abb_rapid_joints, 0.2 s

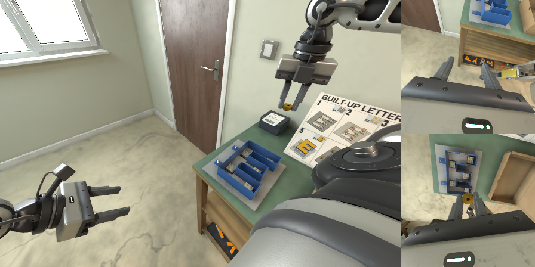R joints 46 123 -37 115 -64 93 68, 242 -481 325, 0 0 -100, -90 -43 0, 24. L joints 53 40 -69 109 -91 51 -35, 394 -10 139, 1 -77 -64, -100 0 0, 64. Torso joints 463. Base. Head -39 39. Camera 106 -54 527, 60 -49 -63, -63 -77 0
T_ROB_R: MoveAbsJ [46.1,122.5,-37.0,114.6,-64.4,92.5,67.7], vmax, fine, tool0;
T_ROB_R: g_MoveTo 24.3;
T_ROB_L: MoveAbsJ [52.9,39.7,-68.8,109.2,-91.3,51.1,-35.3], vmax, fine, tool0;
T_ROB_L: g_MoveTo 64.4;
Set_torso [462.6];
Set_base [0.0,0.0,0.0];
Set_head [-39.2,39.1];

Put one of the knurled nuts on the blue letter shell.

T_ROB_R: MoveAbsJ [49.8,123.2,-49.7,116.0,-69.2,85.3,56.5], vmax, fine, tool0;
T_ROB_R: g_MoveTo 0.0;
T_ROB_L: MoveAbsJ [53.0,39.7,-68.8,109.2,-91.3,51.1,-35.3], vmax, fine, tool0;
Set_base [0.2,0.0,0.0];
